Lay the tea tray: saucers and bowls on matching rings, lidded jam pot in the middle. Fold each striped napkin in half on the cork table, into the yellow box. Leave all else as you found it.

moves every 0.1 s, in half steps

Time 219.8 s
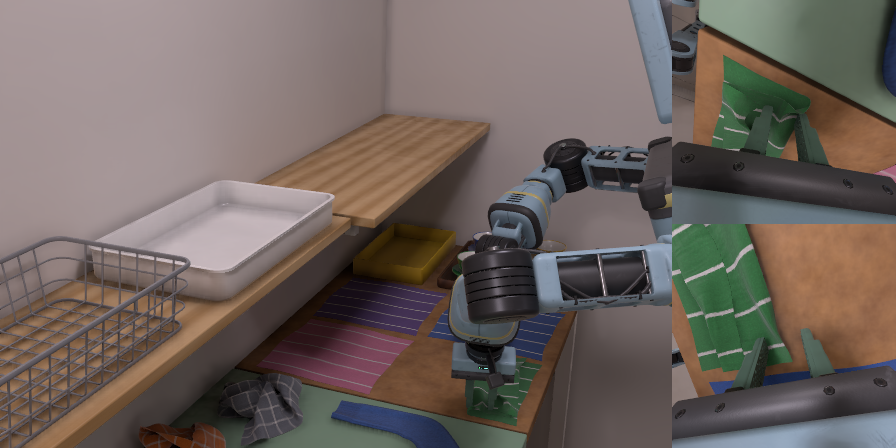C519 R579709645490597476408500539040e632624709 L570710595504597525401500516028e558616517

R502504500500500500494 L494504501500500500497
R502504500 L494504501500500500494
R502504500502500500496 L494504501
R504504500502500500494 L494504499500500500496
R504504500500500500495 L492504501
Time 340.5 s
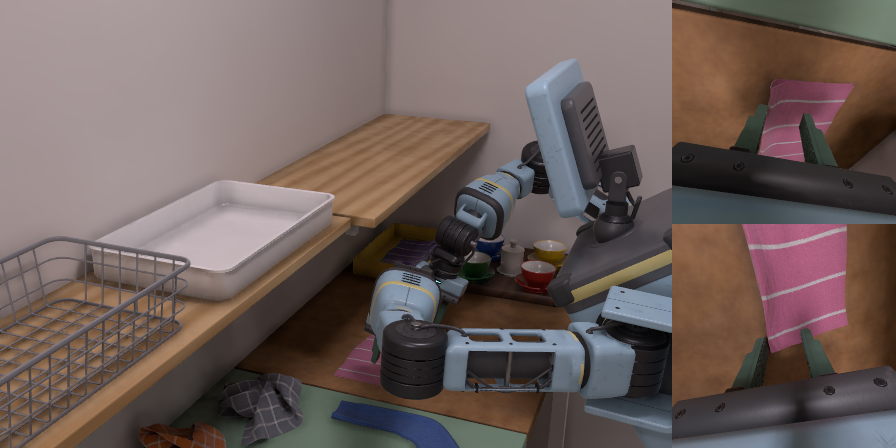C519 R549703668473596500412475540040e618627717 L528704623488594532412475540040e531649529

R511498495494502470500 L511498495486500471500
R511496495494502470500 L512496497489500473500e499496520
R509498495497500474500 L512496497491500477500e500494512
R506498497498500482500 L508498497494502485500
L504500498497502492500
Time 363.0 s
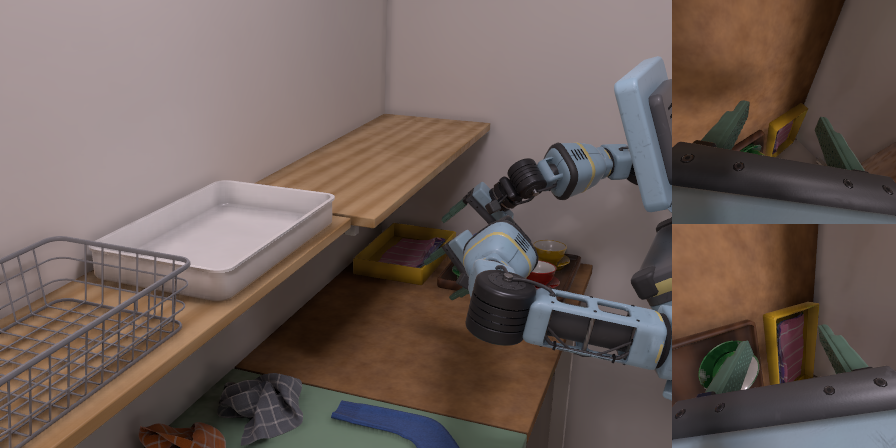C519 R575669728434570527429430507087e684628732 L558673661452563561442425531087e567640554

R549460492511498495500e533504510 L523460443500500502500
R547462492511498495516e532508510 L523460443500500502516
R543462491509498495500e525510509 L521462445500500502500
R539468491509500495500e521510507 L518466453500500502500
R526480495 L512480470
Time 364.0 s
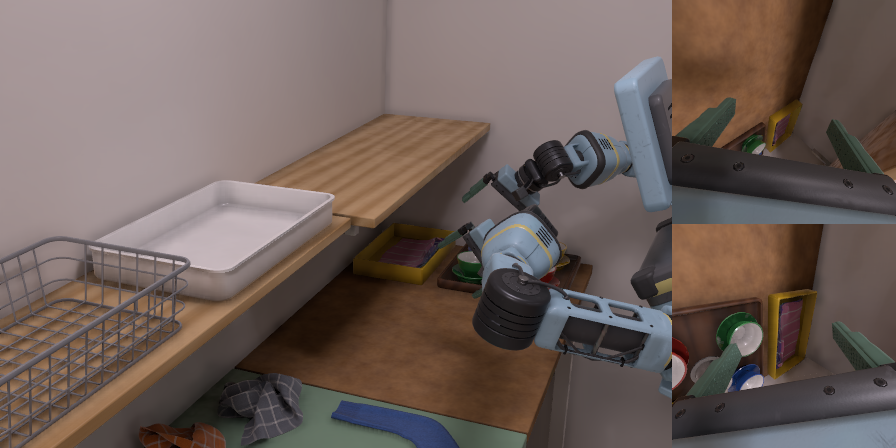C519 R588659725437570533425433500110e693630735 L564662646451561562443423531110e567634539

hold
hold
hold
hold
hold
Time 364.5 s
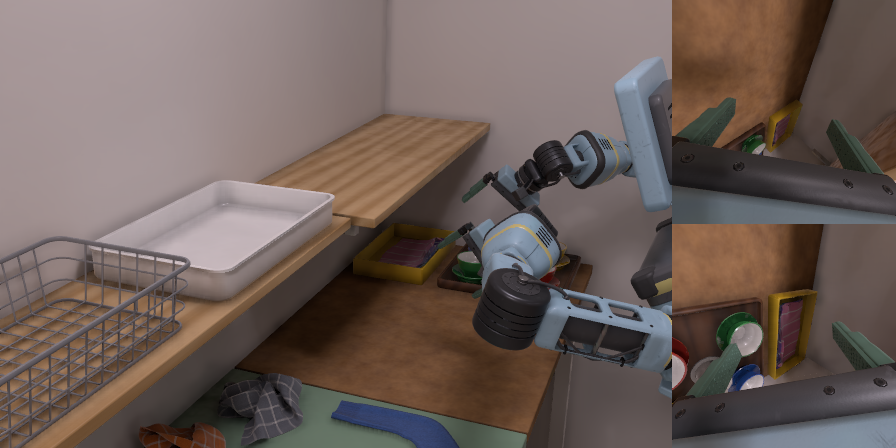C519 R588659725437570533425433500110e693630735 L564662646451561562443424531110e567634539

done
